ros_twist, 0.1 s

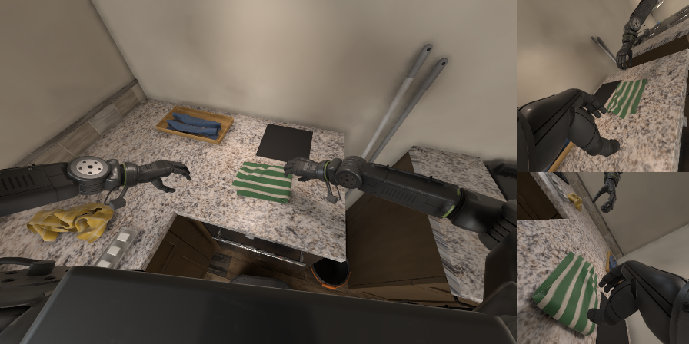R 483 -84 1029, 33 20 -92, 21 94 28, 39, tips 13 14 104, 17 65 105, 3 65 105, -11 65 102, -23 67 92. L 381 279 1088, 13 -29 -95, -67 68 -30, 47, tips 13 -9 104, 18 -69 105, 3 -70 105, -11 -70 102, -23 -72 92. Base. Head 6 54. Camera 125 8 1542, 58 6 -81, 10 -100 0

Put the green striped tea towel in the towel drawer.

right_twist: {linear: {x: 0.047, y: 0.006, z: -0.098}, angular: {x: -0.32, y: 0.51, z: 0.25}}
right_gripper: {position: 0.038}
right_thumb: {thumb_x: 0.000, thumb_y: 0.000, thumb_z: 0.000}
right_index: {index_x: 0.000, index_y: 0.000, index_z: 0.000}
right_middle: {middle_x: 0.000, middle_y: 0.000, middle_z: 0.000}
right_ring: {ring_x: 0.000, ring_y: 0.000, ring_z: 0.000}
right_little: {little_x: 0.000, little_y: 0.000, little_z: 0.000}
left_twist: {linear: {x: 0.000, y: 0.000, z: 0.000}, angular: {x: 0.00, y: 0.00, z: 0.00}}
left_gripper: {position: 0.047}
left_thumb: {thumb_x: 0.000, thumb_y: 0.000, thumb_z: 0.000}
left_index: {index_x: 0.000, index_y: 0.000, index_z: 0.000}
left_middle: {middle_x: 0.000, middle_y: 0.000, middle_z: 0.000}
left_ring: {ring_x: 0.000, ring_y: 0.000, ring_z: 0.000}
left_little: {little_x: 0.000, little_y: 0.000, little_z: 0.000}
cmd_vel: {linear: {x: 0.000, y: 0.000}, angular: {z: 0.00}}
head: {pan: 0.00, tilt: 0.00}
